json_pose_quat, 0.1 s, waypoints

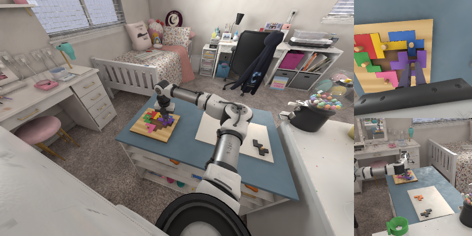R 690 326 67, 1 -1 -100, 24 -97 1, 12. Base. Camera 243 35 601, 64 31 -71, 43 -90 0
{"arm": {"position": [0.690, 0.326, 0.067], "rotation": [0.005, 0.992, 0.123, 0.006], "gripper": 0.012}, "base": [0.000, 0.000, 0.000]}

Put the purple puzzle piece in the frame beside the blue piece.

{"arm": {"position": [0.690, 0.326, 0.053], "gripper": 0.000}, "base": [-0.001, 0.000, 0.000]}
